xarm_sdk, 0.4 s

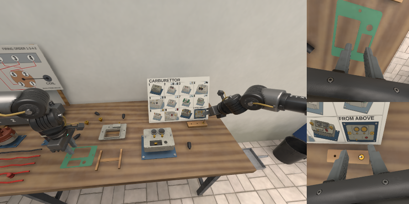R 687 -265 964, 53 25 -81, 42 -91 0, 38. L 375 431 946, 0 -1 -100, -97 -23 0, 25. Base. Camera 134 11 1474, 77 9 -63, 12 -99 0
right.set_servo_cartesian([687.0, -264.7, 964.3, 179.9, -35.7, 25.0])
right.set_gripper_position(295)
left.set_servo_cartesian([375.1, 431.4, 945.7, 179.8, -0.6, -76.7])
left.set_gripper_position(191)
base.move(0.0, 0.0, 0.0)

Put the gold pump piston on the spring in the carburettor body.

right.set_servo_cartesian([687.7, -265.1, 963.5, 179.9, -35.7, 24.9])
left.set_servo_cartesian([370.6, 438.1, 906.1, 179.8, -0.1, -78.3])
